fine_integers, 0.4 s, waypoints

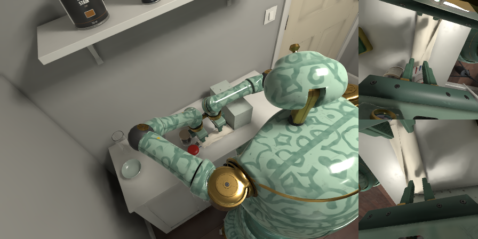R 437 -11 51, -1 -13 -99, 100 -7 0, 22. L 440 99 52, 1 -13 -99, -100 6 -1, 22. Base. Camera -72 360 936, 61 -20 -77, -52 -84 -19
43729,-1054,5110,22300,20765,-1478,2167,43959,9895,5151,20905,-22214,1542,2213,0,0,0

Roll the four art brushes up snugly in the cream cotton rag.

44041,-1064,5182,22319,20795,-1499,2167,44323,9898,5197,20868,-22162,1441,2213,-4,-8,0
